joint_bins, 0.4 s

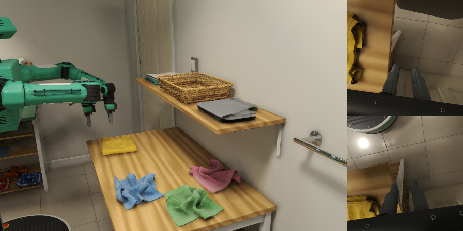R joints 84 -13 -101 78 85 -80 94, 469 221 88, 1 -1 -100, 3 100 -1, 25. L joints 85 43 -101 97 85 -77 -126, 599 222 87, -1 0 -100, 2 100 -1, 24. Torso joints 603. Base. Camera 330 -1589 679, 34 89 -30, 93 -36 -2

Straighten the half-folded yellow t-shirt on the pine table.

129 142 126 141 124 131 103 53 125 123 130 127 129 127 156 56 128 128 128 128
